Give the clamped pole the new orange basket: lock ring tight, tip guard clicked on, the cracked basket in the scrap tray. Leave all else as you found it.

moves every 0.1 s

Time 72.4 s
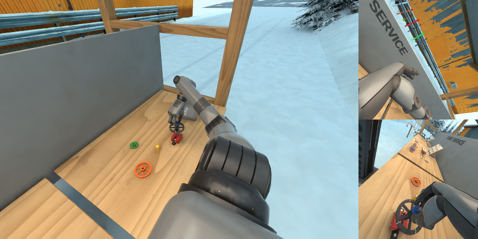C541 R496637404500600500430500428020t516529623i525564624m506565624r486542557e538590341 L355519216517490598594470480096t517513622i529394623m506393625r482393621e424584132 E438541

R500486500500506500500e510495500
R500476500500510500500e519489500
R500469499500514500500e526486498
R498471490501516500500e531495490
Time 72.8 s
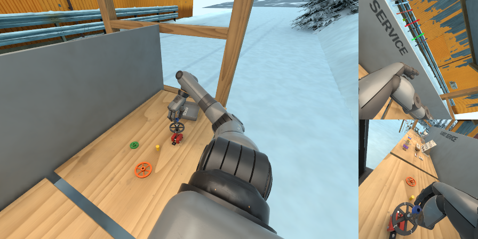C541 R496628404500600500421501439020t516529623i525565624m506566624r486542557e546587341 L355519216517490598594470480096t517513622i529394623m506393625r482393621e424584133 E438541

R497478480503517501500
R497491472505516502500
R497502467507516503500
R496509466508516504500
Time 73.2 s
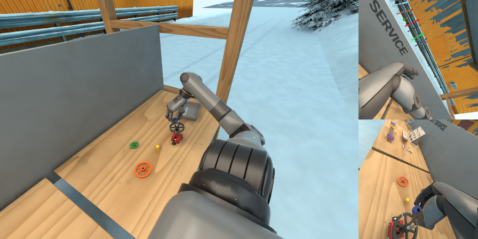C541 R495624393499600508408502460020t516529623i525565624m506566624r486542557e560593329 L355519216518490598593470480096t517513622i529394623m506393625r482393621e424584133 E438541

R496513467508515504500
R496519470506515505500
R496526474504516505500
R497531481501517504500
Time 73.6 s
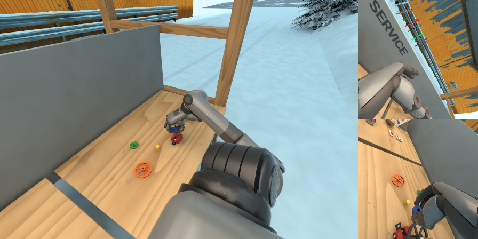C541 R493630382496598517402499480020t516529623i525565624m506566624r486542557e569603309 L355519216517490598594470480096t517513622i529394623m506393625r482393621e424584133 E438541

R498535487498516503500m500490496r500501500
R498536491495516501500
R498535493492516500500
R498534493491515499500
